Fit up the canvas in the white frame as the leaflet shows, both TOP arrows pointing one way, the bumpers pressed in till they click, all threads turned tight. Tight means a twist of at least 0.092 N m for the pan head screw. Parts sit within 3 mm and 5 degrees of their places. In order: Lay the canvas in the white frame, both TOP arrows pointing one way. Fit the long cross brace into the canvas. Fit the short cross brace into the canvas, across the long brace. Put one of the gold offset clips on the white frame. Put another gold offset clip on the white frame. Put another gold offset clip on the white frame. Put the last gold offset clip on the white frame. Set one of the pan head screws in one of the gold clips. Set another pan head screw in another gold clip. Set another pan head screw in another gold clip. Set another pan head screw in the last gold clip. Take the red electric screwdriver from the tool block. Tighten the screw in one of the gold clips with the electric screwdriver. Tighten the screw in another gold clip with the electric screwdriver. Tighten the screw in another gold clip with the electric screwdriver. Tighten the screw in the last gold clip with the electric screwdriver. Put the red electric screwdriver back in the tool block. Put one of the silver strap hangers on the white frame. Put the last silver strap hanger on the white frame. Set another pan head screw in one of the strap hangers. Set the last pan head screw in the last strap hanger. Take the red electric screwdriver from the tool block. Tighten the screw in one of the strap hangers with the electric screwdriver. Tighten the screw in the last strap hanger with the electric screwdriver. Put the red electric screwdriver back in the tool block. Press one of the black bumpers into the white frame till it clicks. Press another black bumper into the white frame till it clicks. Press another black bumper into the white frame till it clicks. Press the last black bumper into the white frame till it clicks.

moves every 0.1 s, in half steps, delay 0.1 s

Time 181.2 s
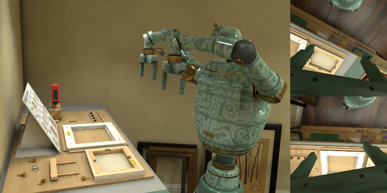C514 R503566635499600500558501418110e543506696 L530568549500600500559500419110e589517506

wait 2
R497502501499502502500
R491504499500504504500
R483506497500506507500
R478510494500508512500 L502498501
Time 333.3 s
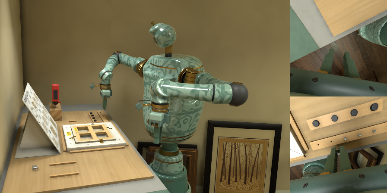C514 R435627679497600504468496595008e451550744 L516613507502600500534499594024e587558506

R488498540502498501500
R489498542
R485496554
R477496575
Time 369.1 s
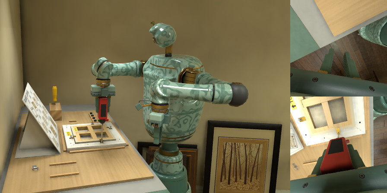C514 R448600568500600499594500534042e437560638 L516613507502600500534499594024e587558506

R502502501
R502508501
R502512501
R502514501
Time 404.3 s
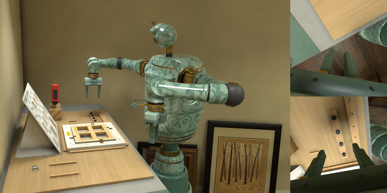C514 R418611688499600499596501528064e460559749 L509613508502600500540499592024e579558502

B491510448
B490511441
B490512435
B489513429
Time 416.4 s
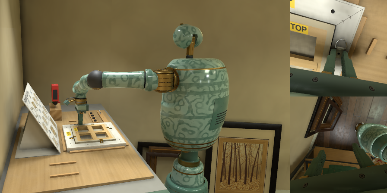C514 R562611744499600501565501424064e633559733 L408642629500600498462502592015e441562571

L501502498500500500506
hold
hold
hold
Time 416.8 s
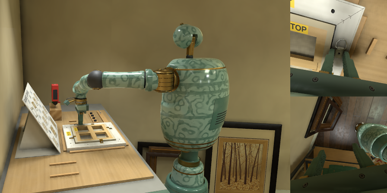C514 R562611744499600501565501424064e633559733 L408642629500600498462502592021e441562570

hold
R545498487 L500488500
R589498476 L500474500500500500513
R603498470 L503462499
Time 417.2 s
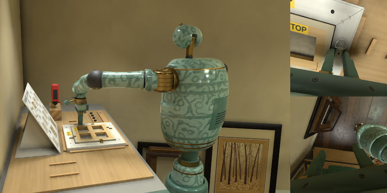C514 R567611743499600501565501424064e636559731 L408641629500600498462502592021e441562570

R590498474 L504464498
R564500482 L498478499
R542500488498500499500e535502465
R522500494
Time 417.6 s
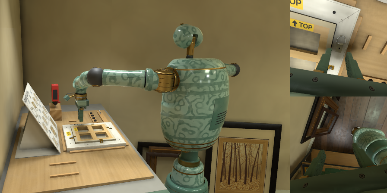C514 R584611738499600501565502424064e652557718 L408635629500600498462501592034e441559569

hold
R503500499
hold
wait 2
B501499498
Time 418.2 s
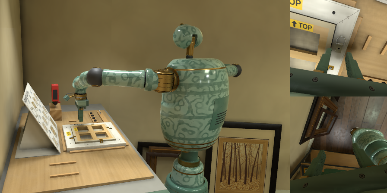C514 R586611737499600501565501424064e655557715 L408635629500600498462502592034e441559569

B505498493
R500500500 B510496487
B515493480
B519490474
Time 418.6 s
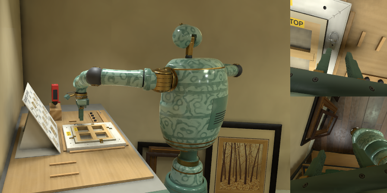C514 R588611739499600501563501422064e656557716 L407635636500600498464501593034e440559574

B523489469
B526488465
B528487463
B528486462
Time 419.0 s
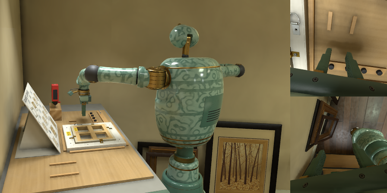C514 R595611747499600501555501417064e660557717 L406635661500600498473502596034e433559594

B527487464
B525488467
B522489471
B518491476
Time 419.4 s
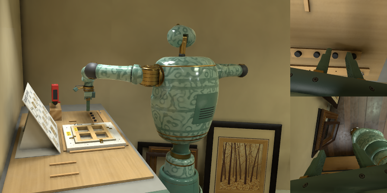C514 R604611755499600501546501411064e666557718 L408636689500600498483502599034e427559620

B514493481
B509496489
B504499495
B504501496
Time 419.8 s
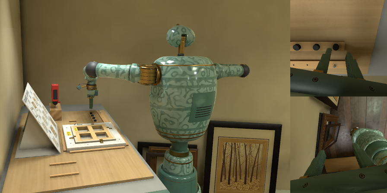C514 R609611759499600501542501409064e670557719 L409635701500600498488502599034e425559634

B507502491
B512503486
B517505481
B521506476
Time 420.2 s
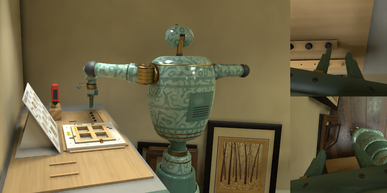C514 R610611759499600501539501408064e669557718 L408635708499600498491502600034e423559640

B524507472
B526507470
B529508468
B529508467
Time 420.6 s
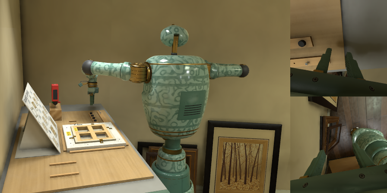C514 R612611761499600501530501405064e667557715 L406635730499600498500502600034e414559662

B528507468
B528507469
B525507472
B522506475
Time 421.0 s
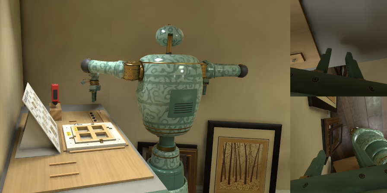C514 R613611764499600501523501403064e665557713 L406635749499600498508502600034e409559678

B518505480
B514504485
B509503489
B505501495
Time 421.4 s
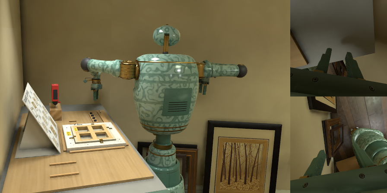C514 R614611765499600501517501401064e663557711 L407636763499600498514502599034e405559694

hold
hold
hold
hold
L465474465501496498500
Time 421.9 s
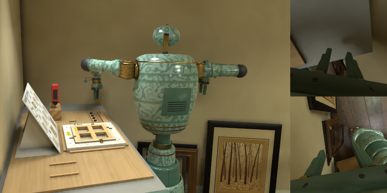C514 R615611766499600501517501401064e663557712 L407635763499600498514502599034e405559695

L431450432499492497500
L415438412499490497500
L415440412499490497500
L415440415499490497500
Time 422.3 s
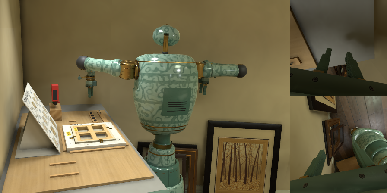C514 R614611765499600501517501401064e663557712 L395627752501600499510501600034e399555683

L415440415498490496500
L414438414498490496500
L415438412499490497500
L413438411499490497500
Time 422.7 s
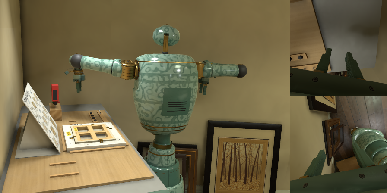C514 R614611766499600501517501401064e663557712 L378615735503600499502501600034e395551666

L415440415498490496500
L415440415498490496500
L419442417499490497500
L427448422499492497500
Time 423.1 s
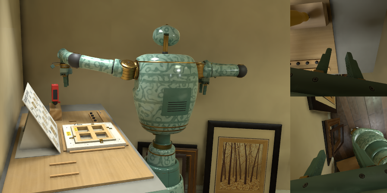C514 R614611766499600501517501401064e663557712 L360602717506600499495501600034e395549656

L437454426499492497500
L445460421498492499500
L449466409498490499500
L459472392499490497500
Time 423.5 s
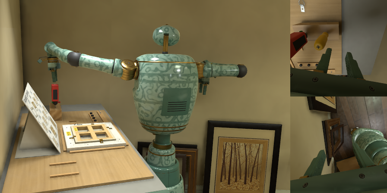C514 R614611766499600501517501401064e663557712 L346592701509600500489501599034e395546653

L468478374499490497500
L479492367499490497500
L488508370498490496500
L496532393498492496500
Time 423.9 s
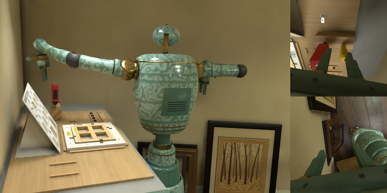C514 R614611766499600501517501401064e663557712 L339588677511599502481500598034e396548643

L499550416498494499500
L500560442498496499500
L498564464e507530472
L500568481e507516476
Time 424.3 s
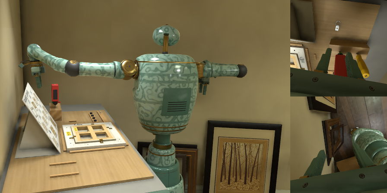C514 R614611765499600501517501401064e663557712 L338597659512599503477500597034e397559632

L502574489
L500586496
L498600499
L500608500e498504499
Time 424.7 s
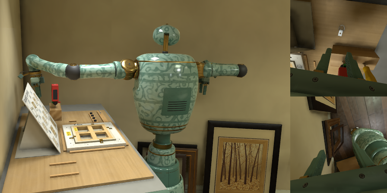C514 R614611765499600501517501401064e663557712 L339615656513599501477502597034e399564629

L500606500
L500584500
L497556501
L497528501
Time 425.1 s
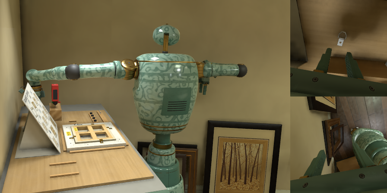C514 R614611766499600501517501401064e663557712 L339635655513599501477502597034e398562632

hold
hold
L500500500
hold
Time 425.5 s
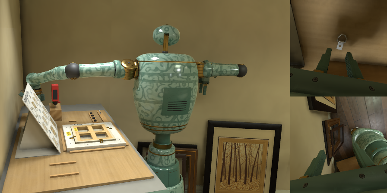C514 R614611765499600501517501401064e663557712 L339637655513599501477502597034e397562633

L500504500
L499520502500502500500
L501540503500504500500
L501544503
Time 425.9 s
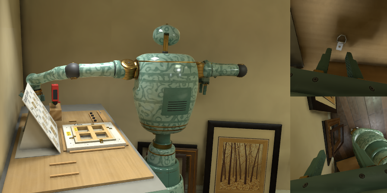C514 R615611765499600501517501401064e663557712 L339641656513599501478502598034e396561636

L501536503
L500522500
L501512498
L501506498
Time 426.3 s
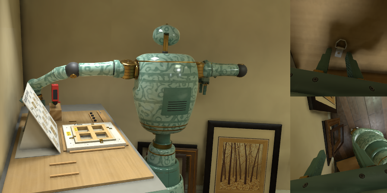C514 R614611766499600501517501401064e663557712 L339647656513599501479502598034e396562640

hold
hold
L500504500501502498500
L498502499501502498466e502506501
L498502499500502500500
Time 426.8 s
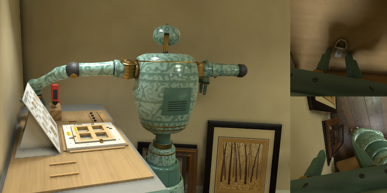C514 R615611765499600501517501401064e663557712 L339647656513599501480502598034e395562641

hold
hold
R494494499 L503494499
R467470497 L502454501
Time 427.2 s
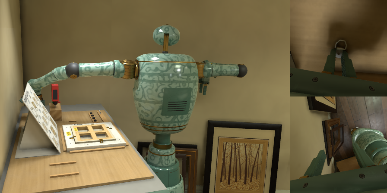C514 R615611765499600501517501401064e663557712 L339647656512599501480502598015e396562640

R438442496 L501406503
R420426494 L500376500e513496447
R415422494e486496547 L501368498e509490468
R408418494e455492599 L501362498
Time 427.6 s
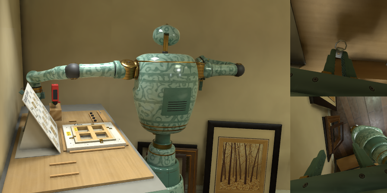C514 R604601765499600501517501401064e660556721 L338631656512599501480501598015e398562630

R408418494 L501366498
R407416496 L502376501
R408416494499500502500 L504390505
R430436493 L507424504
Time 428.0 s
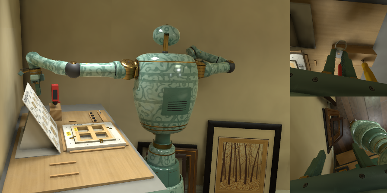C514 R582582764500600501517501401064e645552748 L338601657512599502479501598015e398558630

R458462496 L508456507
R478480498 L507476504
R482484499 L507482504
R482482499 L507484504
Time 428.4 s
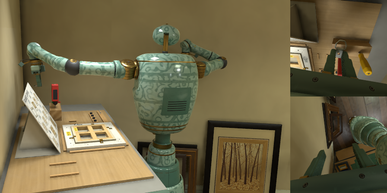C514 R574574763499600501517501401064e639549753 L339592658513599501479501598015e398556632

R482482499 L506484506
R482484499 L506484506
R482484499 L507484504
R482484499 L507484504
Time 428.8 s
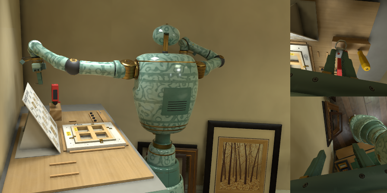C514 R570571763499600500517501402064e635546756 L341589659512599501479501598015e398556632

R483482497 L507484504
R464466497e465468516 L523474523500510500500e502488497
R435442496e437440523 L554460550500524500500e509474485
R420428494e422422521 L579464575499532502500e513460475
